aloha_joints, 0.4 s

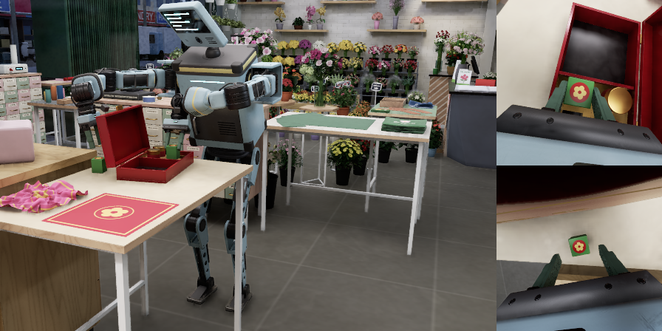R joints 113 35 -96 62 105 -84 -80, 619 -265 118, -5 20 -98, 96 27 0, 71. L joints 108 4 -101 113 51 -100 120, 429 -26 89, 57 11 -81, 17 -98 -1, 45. Torso joints 443. Base. Camera 2166 991 525, -90 -35 -25, -37 93 2
[1.894, 0.071, -1.768, 1.975, 0.892, -1.739, 2.092, 0.41, 1.979, 0.610, -1.667, 1.080, 1.831, -1.461, -1.391, 0.65, 0.443, 0.000, 0.000, 0.000]

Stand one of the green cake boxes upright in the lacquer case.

[1.883, 0.073, -1.771, 1.970, 0.883, -1.734, 2.088, 0.39, 1.973, 0.601, -1.669, 1.067, 1.827, -1.454, -1.393, 0.65, 0.444, 0.000, 0.000, 0.000]
